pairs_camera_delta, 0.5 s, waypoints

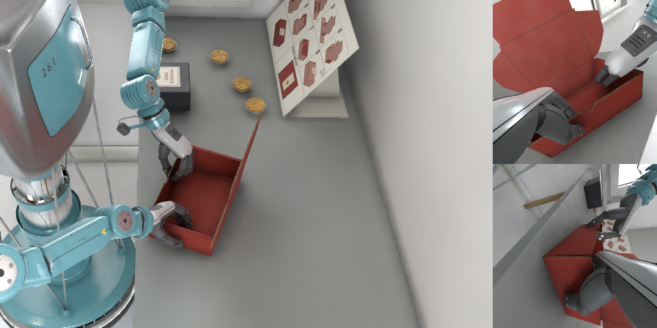R -149 168 1300, 50 66 57, 29 -74 60, 21, tips 16 31 123, 21 69 125, 4 66 125. L -180 27 1381, -17 78 60, -95 -29 10, 0, tips 14 -40 124, 19 -52 124, 5 -53 123. Base. Camera 1956, 11 -60 -79

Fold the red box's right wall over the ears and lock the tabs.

R: position x=+0 y=+1 z=-1 grip=-15 thumb thumb_x=+1 thumb_y=+15 thumb_z=-4 index index_x=+0 index_y=-8 index_z=-2 middle middle_x=+0 middle_y=-6 middle_z=-2 | L: position x=+0 y=+1 z=+1 rotation rx=+0.1 ry=+0.0 rz=+0.1 grip=+1 thumb thumb_x=+4 thumb_y=-26 thumb_z=-11 index index_x=+0 index_y=+15 index_z=-7 middle middle_x=+0 middle_y=+5 middle_z=-2 | base forward=+0 left=+0 turn_left=+0.0
